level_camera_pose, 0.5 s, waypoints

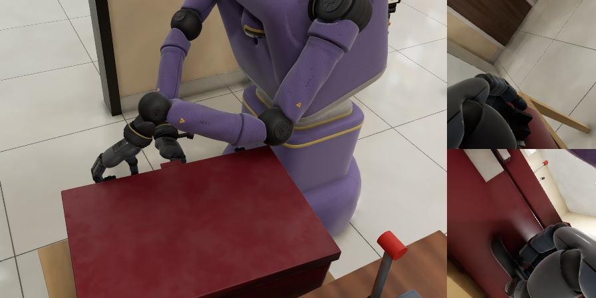R -86 817 794, -2 77 -64, 31 -61 -73, 4, tips 19 32 105, 26 51 106, 7 51 106. L -208 756 737, 6 99 -16, 94 0 35, 55, tips 16 -7 106, 26 -78 107, 7 -78 107. Camera 875, 3 66 75, 100 -5 0
R479704449498577436531439427004t500500500i500500500m500500500 L448689434506599484594500535055t500500500i500500500m500500500

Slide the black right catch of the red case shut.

R477704449496577436529440425000t502532481i500477486m500487494 L448689434507598484594499535038t501500500i500506500m500523496
